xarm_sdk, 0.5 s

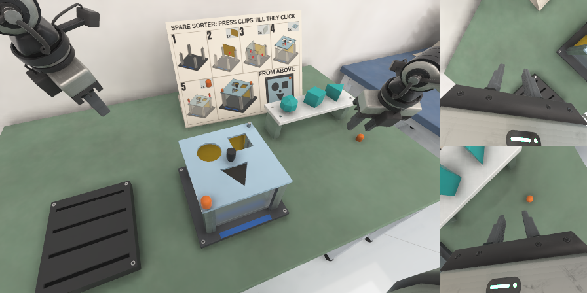R 430 -483 86, 32 -12 -94, -34 -94 0, 36. L 521 142 206, 34 -6 -94, -79 -55 -25, 38. Base. Head -14 48. Camera 116 -19 464, 65 -16 -74, -24 -97 0
right.set_servo_cartesian([429.6, -483.1, 85.7, 179.9, -19.6, -19.8])
right.set_gripper_position(277)
left.set_servo_cartesian([520.6, 141.7, 206.3, -165.2, -13.6, -58.6])
left.set_gripper_position(293)
base.move(0.0, 0.0, 0.0)
head.move(-14.0, 47.9)

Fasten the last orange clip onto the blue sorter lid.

right.set_servo_cartesian([444.1, -539.7, 55.3, 180.2, -20.0, -29.0])
left.set_servo_cartesian([520.6, 141.7, 206.2, -165.2, -13.6, -58.6])
base.move(-0.3, 0.0, 0.0)
